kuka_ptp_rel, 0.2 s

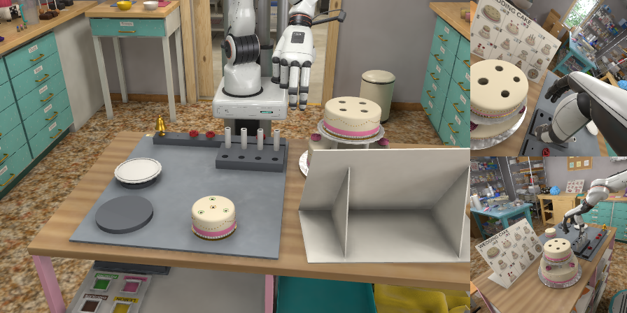R joints -30 -1 109 -46 53 41, 577 221 213, 1 0 -100, 99 -13 1, 79, tips 22 15 177, 34 115 178, 9 116 178, -14 57 94, -30 55 85. Torso joints 460. Base. Camera 1763 181 694, -86 -11 -50, -12 99 -2

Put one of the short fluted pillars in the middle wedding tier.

PTP_REL {A1 5.84, A2 -3.16, A3 6.95, A4 8.48, A5 -9.75, A6 -9.72}
GRIP(61.2)
SET_thumb({thumb_x 0.0, thumb_y 5.9, thumb_z 0.0})
SET_index({index_x 0.0, index_y -7.8, index_z 0.0})
SET_middle({middle_x 0.0, middle_y -7.8, middle_z 0.0})
